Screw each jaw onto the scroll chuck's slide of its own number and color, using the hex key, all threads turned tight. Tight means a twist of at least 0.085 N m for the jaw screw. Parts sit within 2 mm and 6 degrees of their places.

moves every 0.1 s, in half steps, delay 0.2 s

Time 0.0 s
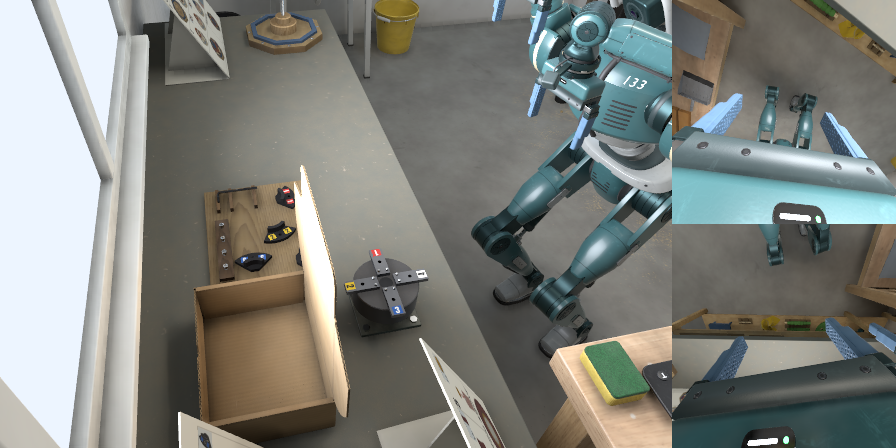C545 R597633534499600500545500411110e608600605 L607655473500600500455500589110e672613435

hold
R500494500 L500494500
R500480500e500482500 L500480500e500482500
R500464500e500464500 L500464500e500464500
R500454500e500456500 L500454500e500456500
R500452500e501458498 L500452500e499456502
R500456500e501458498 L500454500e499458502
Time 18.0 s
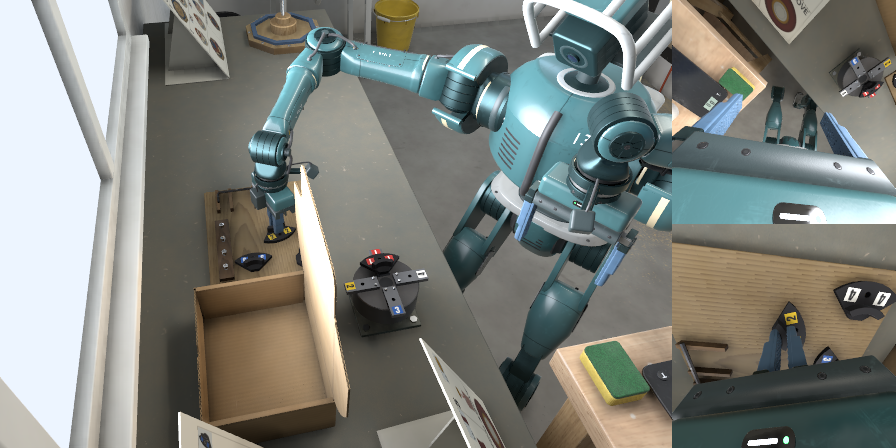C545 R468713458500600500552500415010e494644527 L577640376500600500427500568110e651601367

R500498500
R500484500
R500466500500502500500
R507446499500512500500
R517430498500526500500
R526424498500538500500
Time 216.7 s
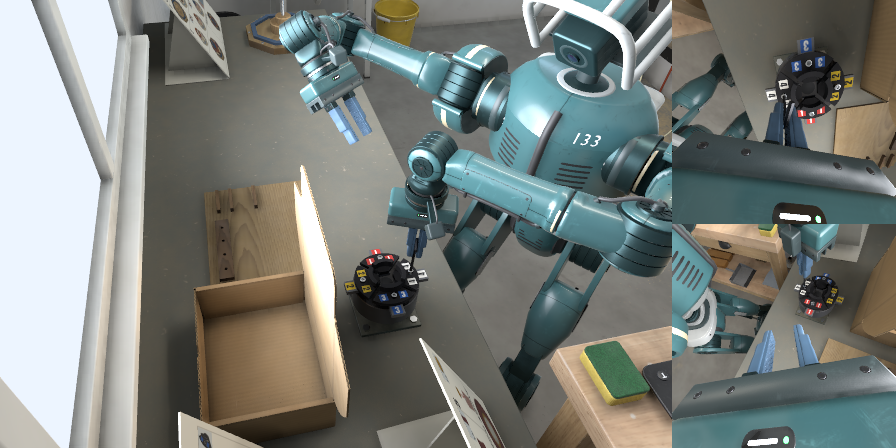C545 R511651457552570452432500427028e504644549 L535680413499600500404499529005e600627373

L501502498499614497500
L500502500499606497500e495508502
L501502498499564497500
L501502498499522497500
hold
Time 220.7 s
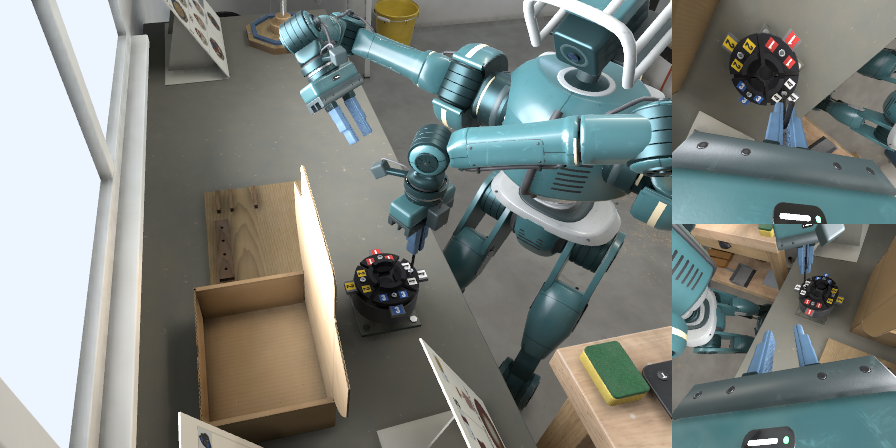C545 R512651457552570452432500427028e504644549 L535677413500600500575500566005e604600391

L500506500
L500514500
L500516500
L500512500500506500500
L500506500500536500500
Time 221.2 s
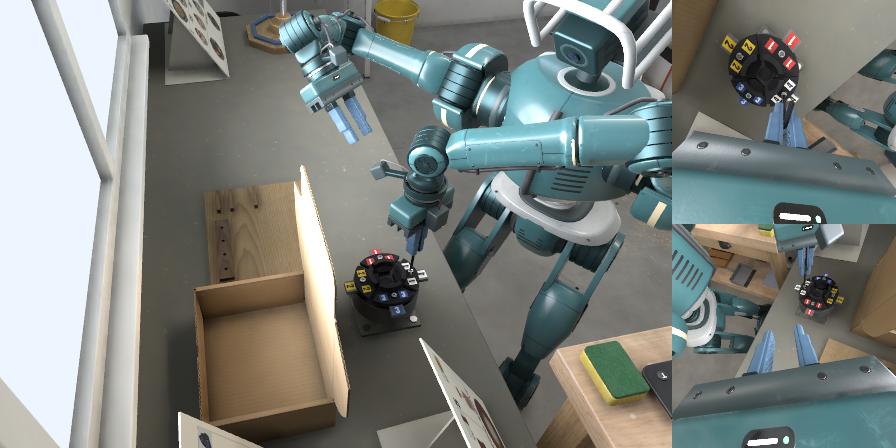C545 R512651457552570452432500427028e504644549 L535679413500600500575500566005e603600391

L500502500500570500500
L499500502503592499500
L501500503503602499500
L501500503502606501500
L501502503502608501500
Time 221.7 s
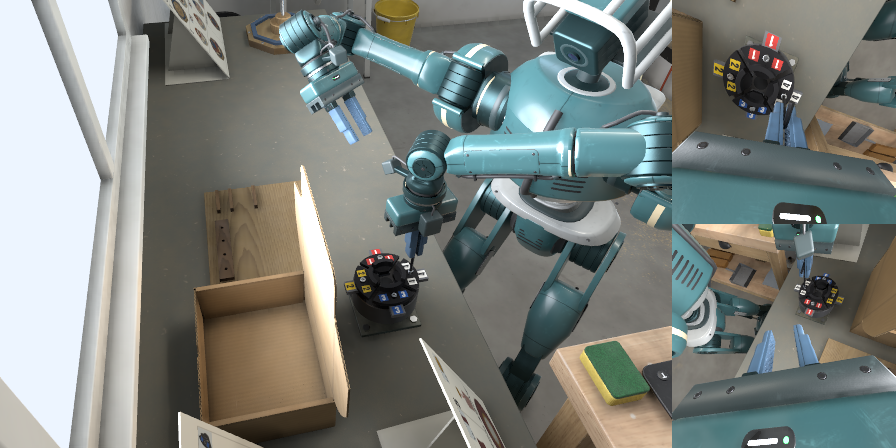C545 R512651457552570452432500427028e504644549 L535680413500600499597500525005e602604387

L501502503501608498500
L501502503501608498500
L502502501503608499500e500522484
L502502501503606499500
L502502501501606498500
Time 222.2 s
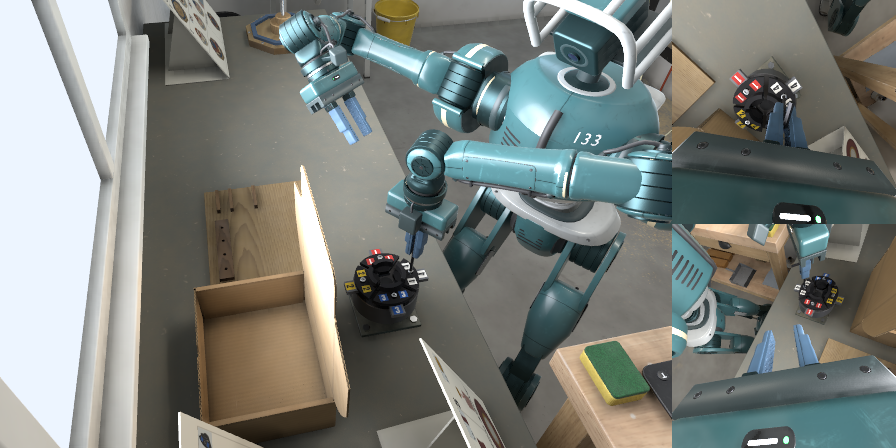C545 R511651457552570452432500427028e504644549 L535680413500600499572499430005e602612381

L502502501501608498500
L502502501501608498500
L502502501501606498500
L502502501502608496500
L502502501502610496500
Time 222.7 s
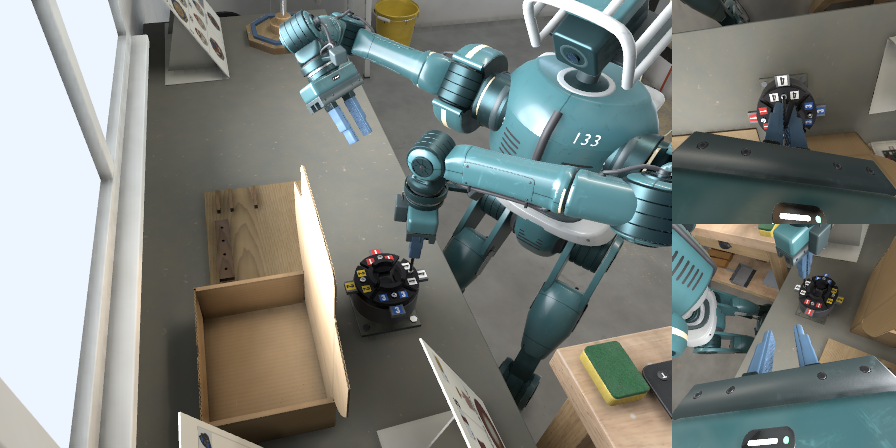C545 R511651457552570452432500427028e504644549 L535680413499600499477499403005e601618377

L503502499501608498500
L503502499501608498500e499516493
L503502499502606496500
L502502501500608496500
L502502501499608497500
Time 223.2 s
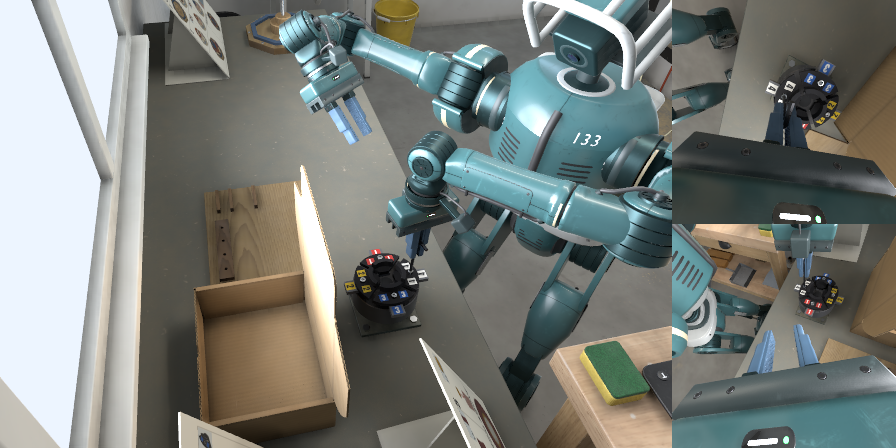C545 R511651457552570452432500427028e504644549 L535680413499600499408499460005e601624374

L503502499501608498500
L501502498502608496500
L501502498499606497500
L500502500499608497500e495508502
L500502500499600497500
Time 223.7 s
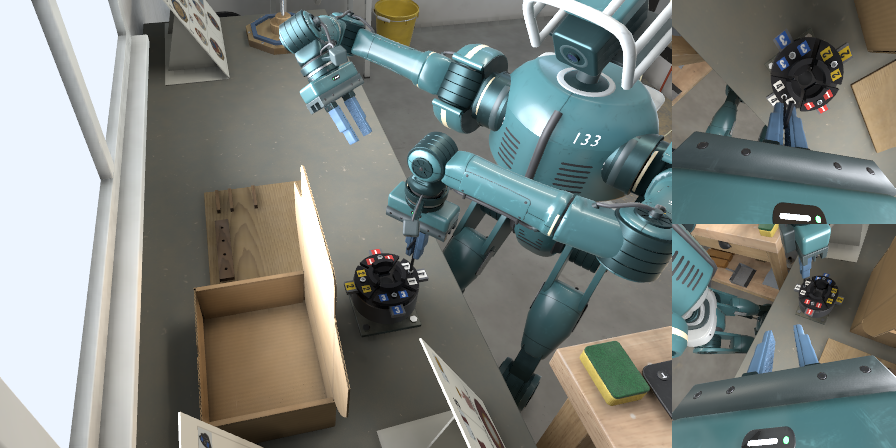C545 R511651457552570452432500427028e504644549 L535680413499600500424499565005e600630373

L501502498499562497500
hold
hold
L503502499498500499500
hold
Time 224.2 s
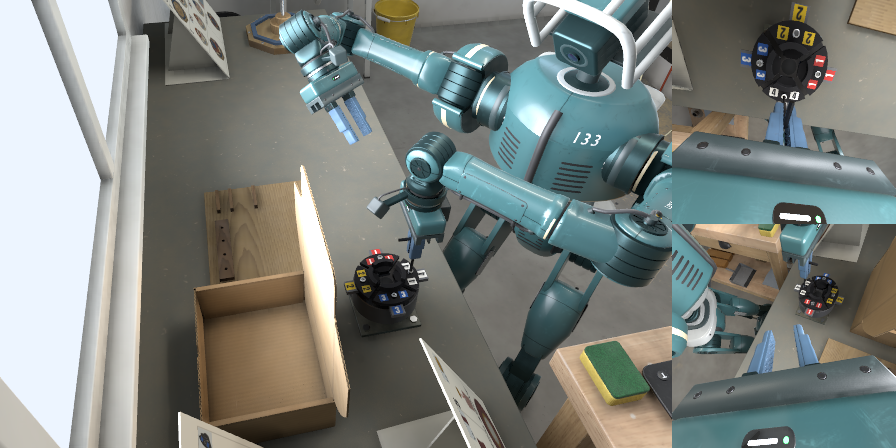C545 R511651457552570452432500427028e504644549 L535680413500600500483500599005e599631373

hold
L501490498501494498500
L501480498501486498500
L503482499498458499500
L502494501497428501500
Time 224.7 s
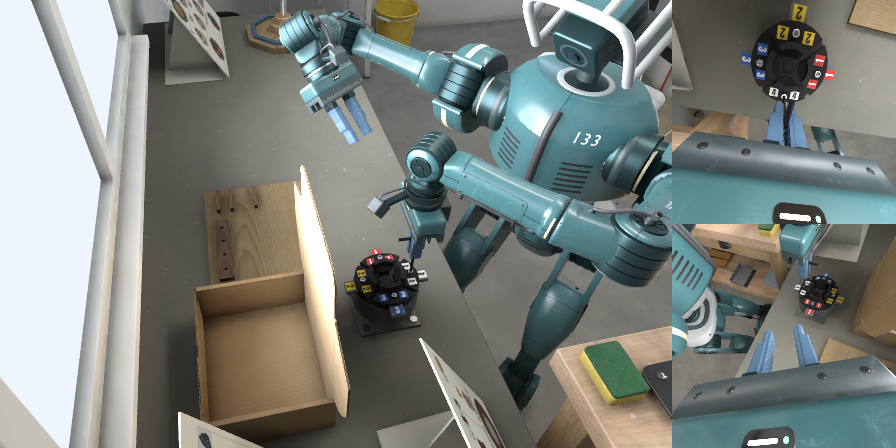C545 R511651457552570452432500427028e504644549 L535680413500600500484500599005e599631373

L499500502499406502500
L500500500501392503500
L502500501502386501500
L502500501500388500500e503478506
L500500500499386502500
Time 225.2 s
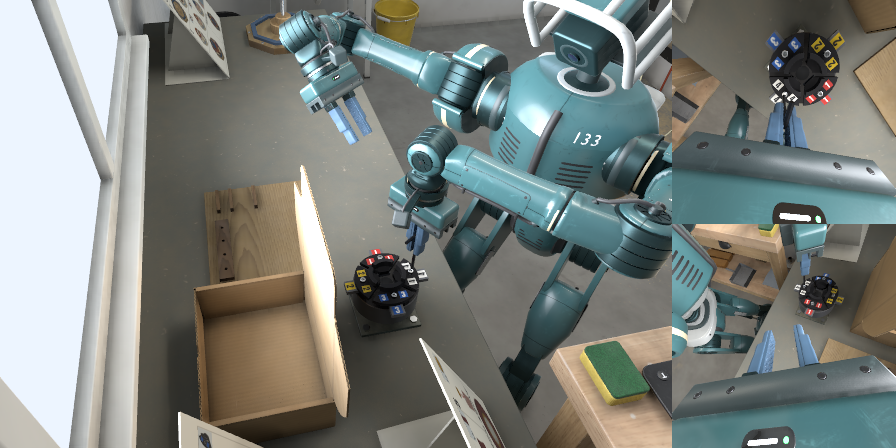C545 R511651457552570452432500427028e504644549 L535678413500600499423500563005e600628374

L499498502499388502500
L499498502501386503500
L500500500500386500500
L500500500500386500500e503474511
L499500502499386502500
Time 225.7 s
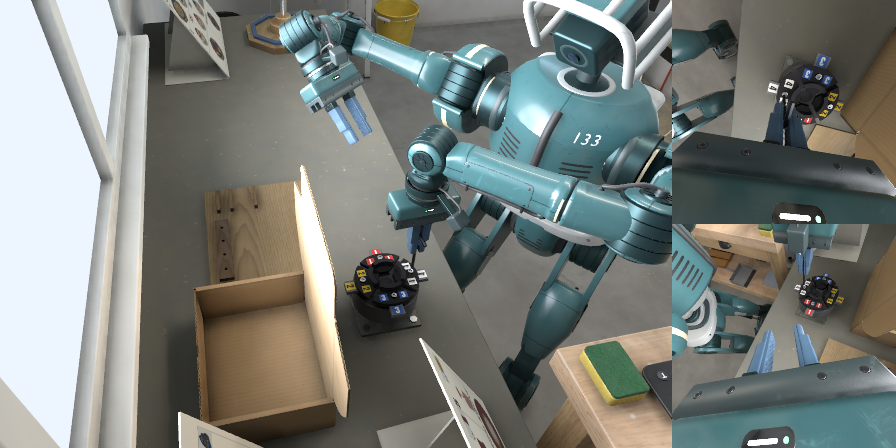C545 R512651457552570452432500427028e504644549 L535678413500600500407500462005e601622375

L499500502499386502500
L500500500499386502500
L500498500500386500500
L499500502502386501500
L497500501499384502500e506470519
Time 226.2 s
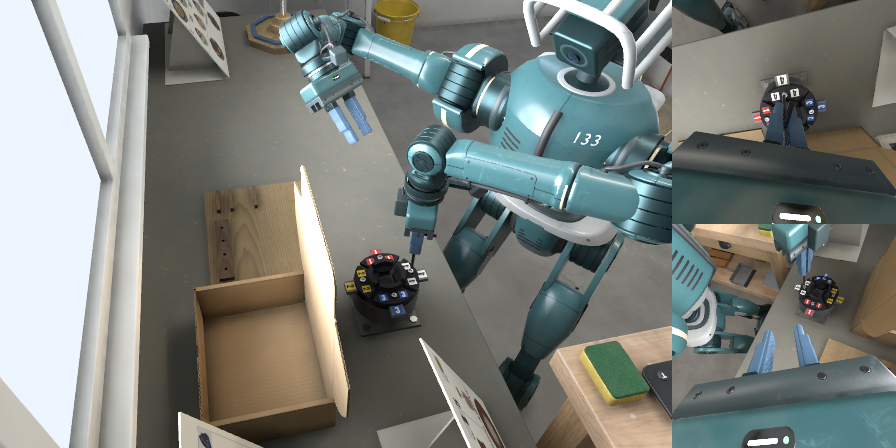C545 R512651457552570452432500427028e504644549 L535678413500600499490499400005e602616378

L498500499499384502500
L500498500500386500500
L500500500500394500500
L498500499500434500500
L500500500500478500500
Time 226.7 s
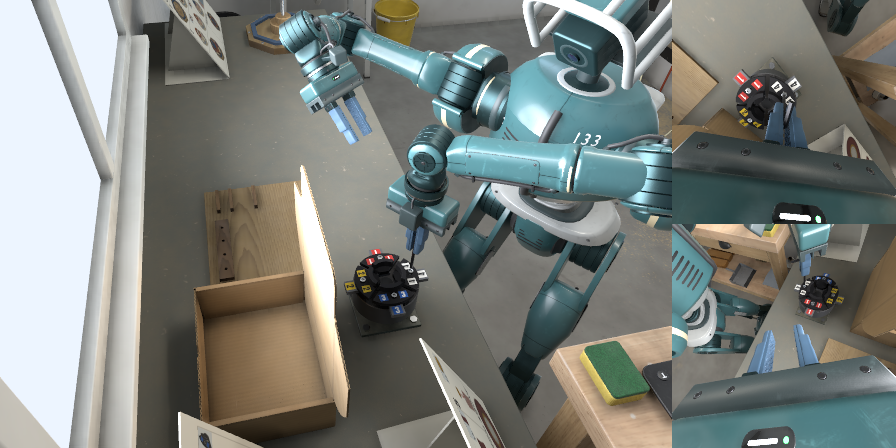C545 R512651457552570452432500427028e504644549 L535678414500600500584500445005e603609383

hold
hold
L501504498
L501510498
L501514498
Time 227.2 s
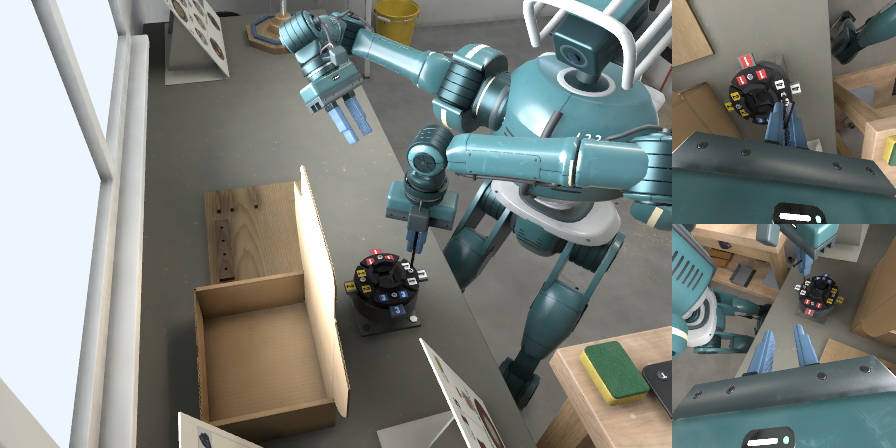C545 R512651457552570452432500427028e504644549 L535678414500600500596500472005e603607384

L500512500500506500500
L500506500500534500500
L500502500500568500500
L500502500501590498500
L500502500501600498500e496520486
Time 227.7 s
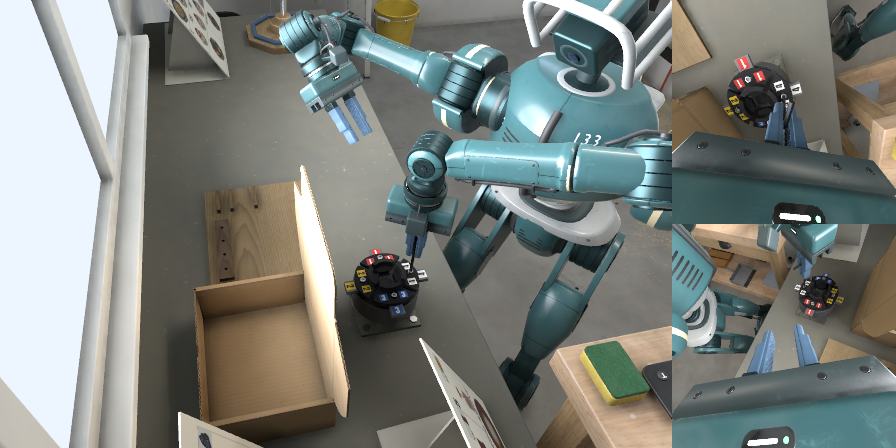C545 R511651457552570452432500427028e504644549 L535680413500600500592500461005e602609383

L502502501501606498500
L502502501500606500500
L502502501501606498500
L502502501501608498500
L502500501501606498500
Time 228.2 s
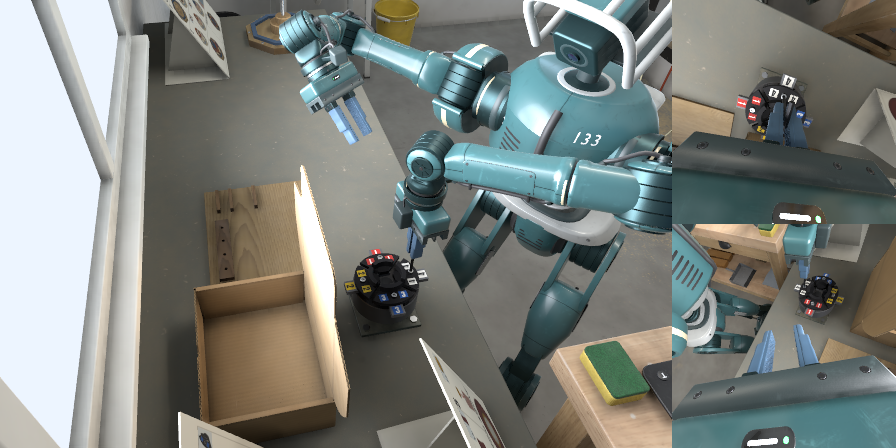C545 R512651457552570452432500427028e504644549 L535680413500600499533499406005e602615379

L502500501501606498500
L502500501501606498500
L503502499501608498500e498518492
L503502499502606496500
L503502499502606496500
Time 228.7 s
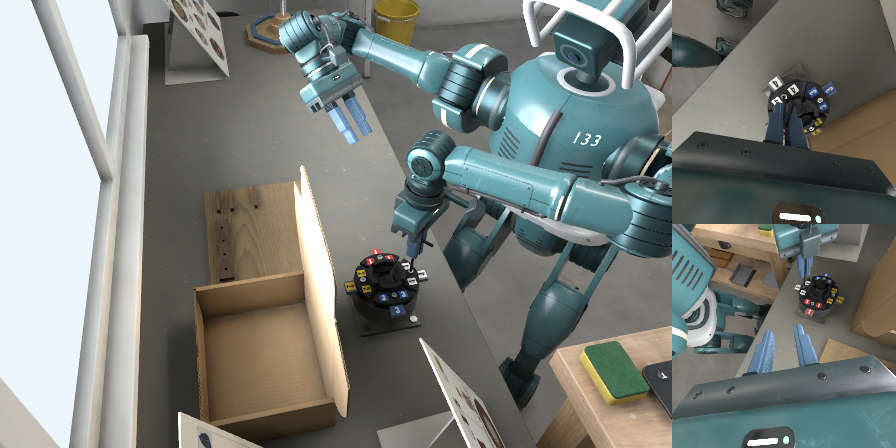C545 R511651457552570452432500427028e504644549 L535680413499600499437499422005e601621375

L503502499499606497500
L503502499499606497500
L503502499499606497500
L501502498500606496500
L501502498500608496500e496512500
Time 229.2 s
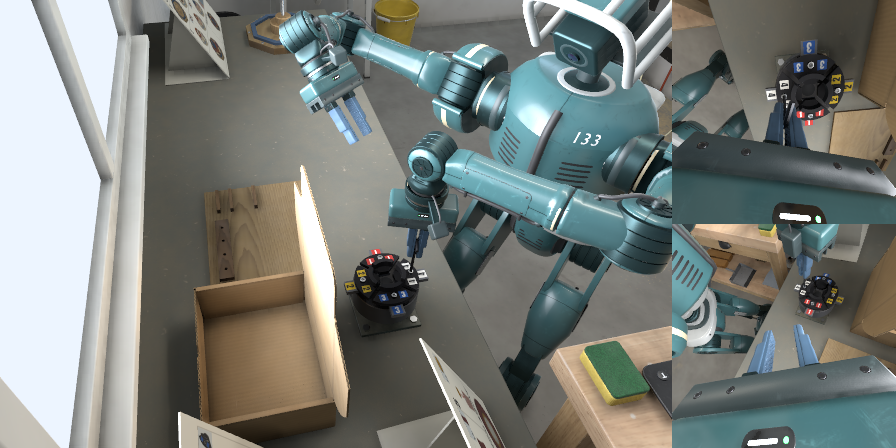C545 R511651457552570452432500427028e504644549 L535680413499600499402499522005e600627374

L501500498499608497500
L503500499499608497500
L501500498499598497500
L501500498499560497500
hold
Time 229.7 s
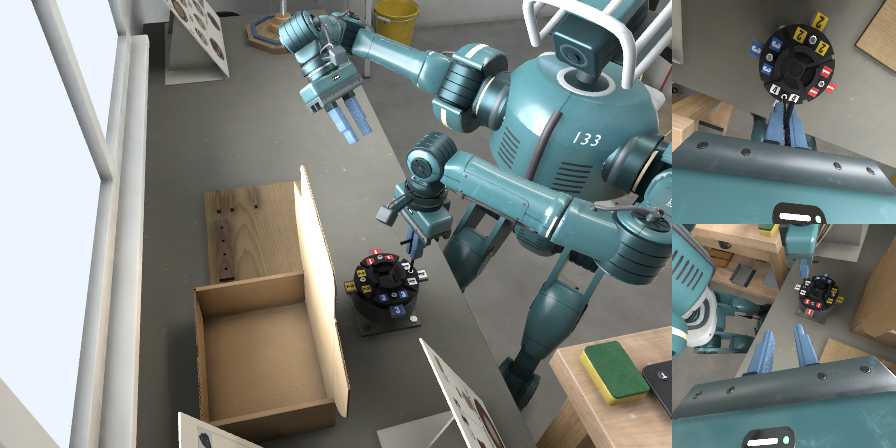C545 R511651457552570452432500427028e504644549 L535680413499600500468500595005e599631373

hold
L503500499498500499500
hold
hold
L501490498499494497500
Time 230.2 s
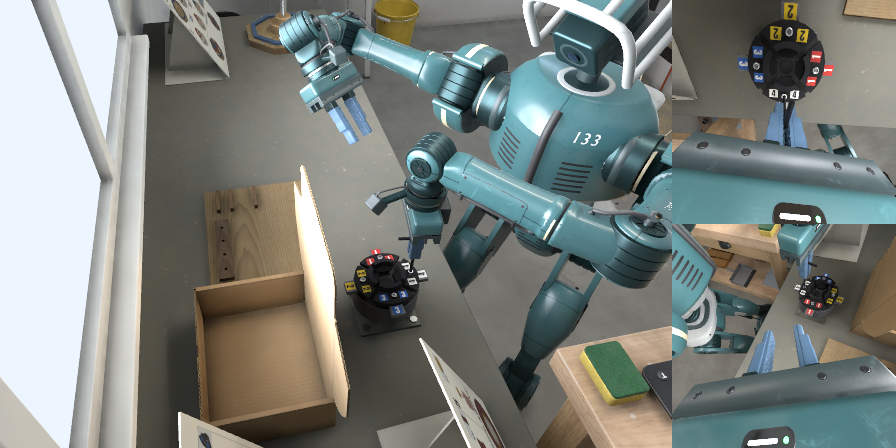C545 R511651457552570452432500427028e504644549 L535680413500600500494500600005e599632373

L501480498501486498500
L501484498500460500500
L500494500499428502500
L500500500499408502500
L500500500500396500500e504480505
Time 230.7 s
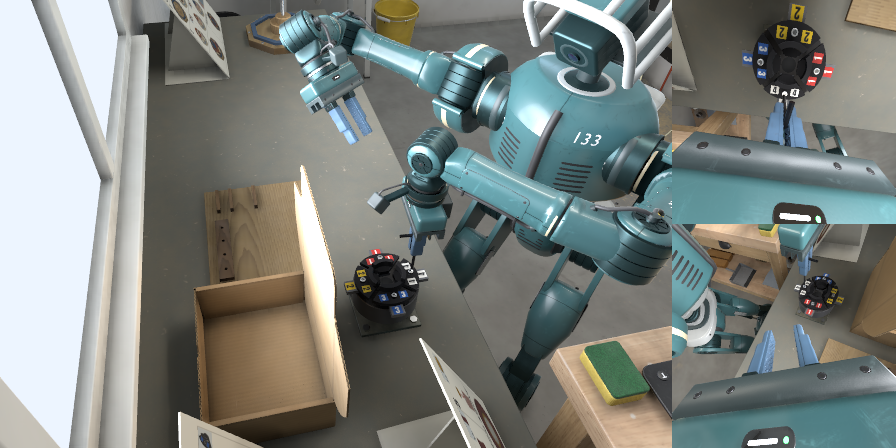C545 R512650457552570452432500427028e504644549 L535678413500600500480500598005e599630373

L502500501500392500500
L501498503499392502500
L499500502499392502500
L500500500502392501500
L500500500502394501500
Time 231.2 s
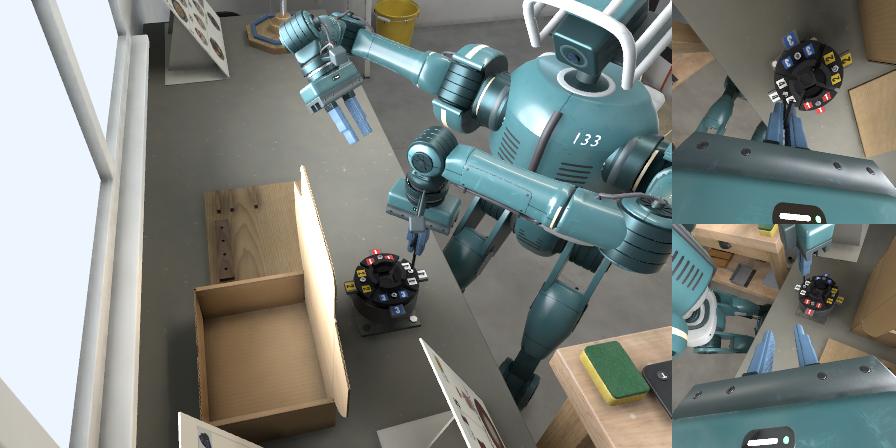C545 R512651457552570452432500427028e504644549 L535678413500600499408500539005e600626374

L500498500499394502500e505474507
L501500503499392502500
L501500503500390500500
L500500500500390500500
L498498499499392502500
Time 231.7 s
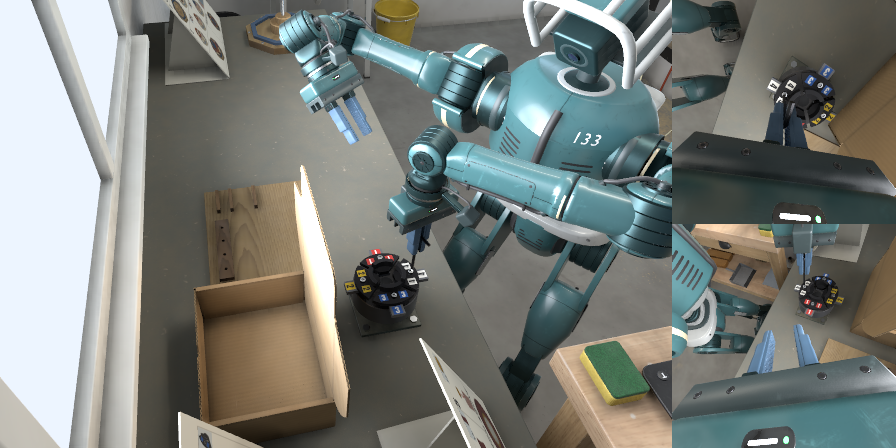C545 R512650457552570452432500427028e504644549 L535678413500600500418500442005e601620376

L500498500499392502500e504474514
L500500500500392500500
L500500500500392500500
L500500500500392500500
L499500502499390502500e505470521
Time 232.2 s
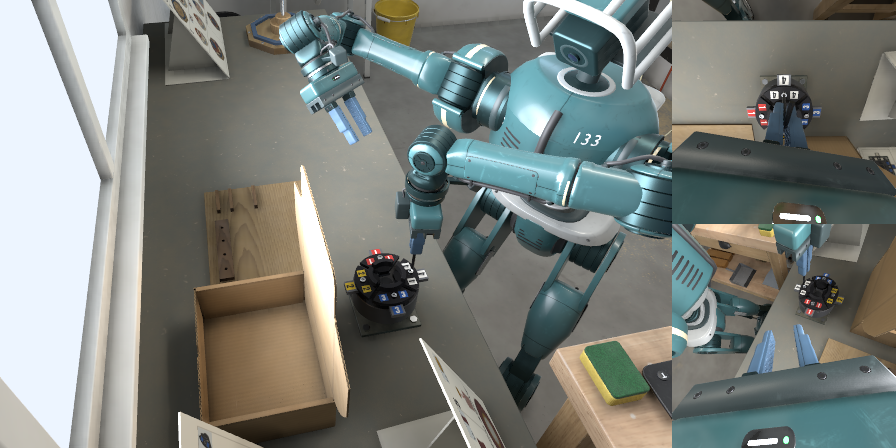C545 R512651457552570452432500427028e504644549 L535678413500600500509500400005e602614379

L497500501499392502500
L498498499500394500500
L501498498500392500500
L500500500499392502500
L500500500500392500500
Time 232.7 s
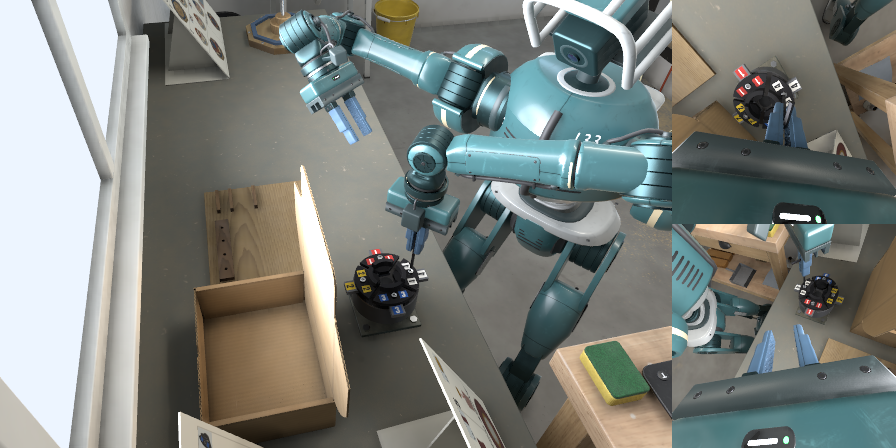C545 R512651457552570452432500427028e504644549 L535678413500600500585500447005e603607384

L500500500500390500500
L500500500500398500500e503470533
L501500498500438500500
L501500498500478500500
L500500500
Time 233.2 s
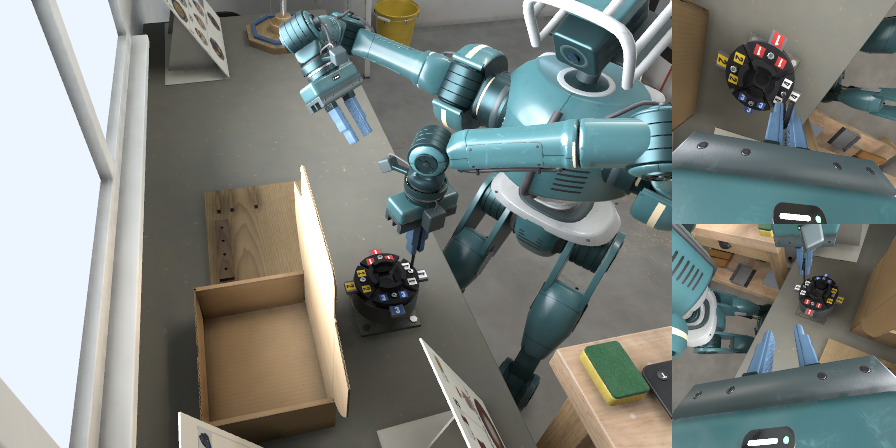C545 R512650457552570452432500427028e504644549 L535678413500600500585500553005e604600391

hold
hold
hold
L500506500
L498512499
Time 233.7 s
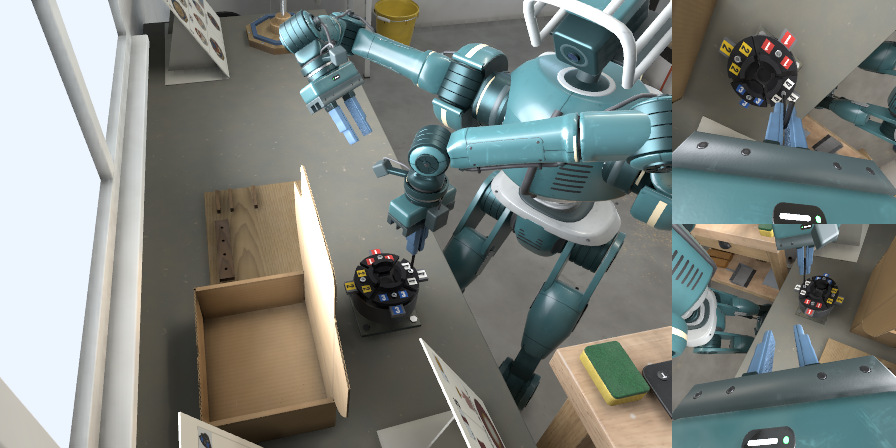C545 R512651457552570452432500427028e504644549 L535678413500600500579500561005e604599392

L498514499
L500512500500506500500
L502508501500536500500
L500504500500570500500
L500502500501596498500
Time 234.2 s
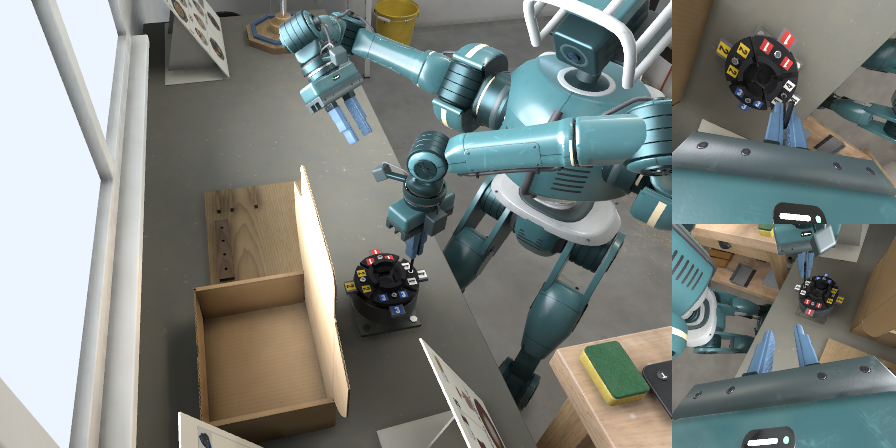C545 R512651457552570452432500427028e504644549 L535681413500600499583500556005e603600392

L500502500501610498500
L501502503503614499500
L501502503503616499500
L501502503503616499500
L501502503503614499500
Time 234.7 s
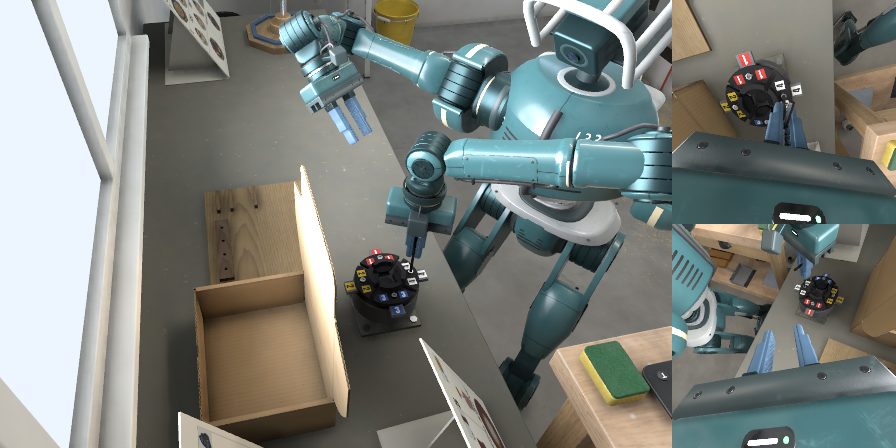C545 R512651457552570452432500427028e504644549 L535681413500600499593500464005e602607385

L502502501501616498500
L504502502501616498500e500524484
L504502502503616499500
L504502502501616498500
L504502502501618498500
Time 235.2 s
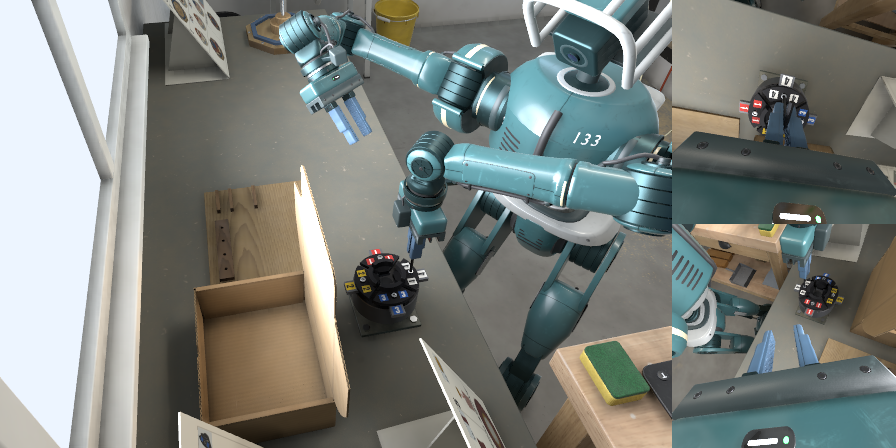C545 R511651457552570452432500427028e504644549 L535681413500600499511499401005e602614379

L503502499502616496500
L503502499502614496500e496522491
L503502499501616498500
L503502499499618497500
L503502499499616497500
